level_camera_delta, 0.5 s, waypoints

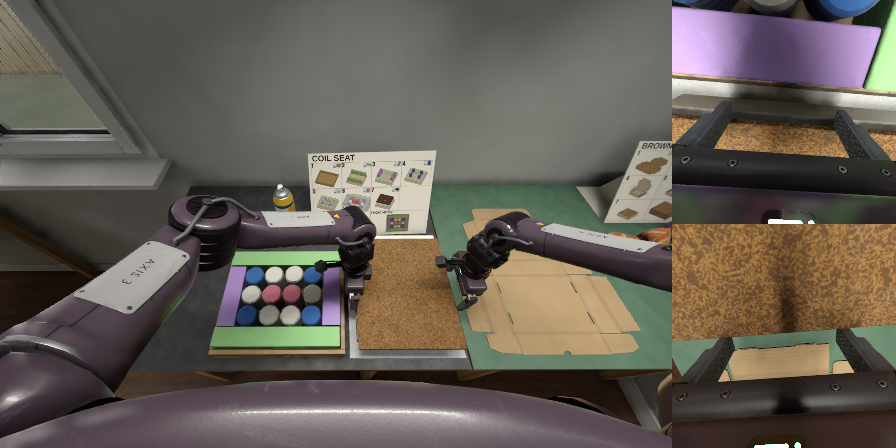R 347 732 302, -1 100 0, 0 0 100, 110. L 47 733 306, 1 100 0, 0 0 100, 110. Base. Head 0 54. Camera 817, 0 81 59, 100 0 0

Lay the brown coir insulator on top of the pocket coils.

R439463470501524503500 L466461525500524497500 B500500500
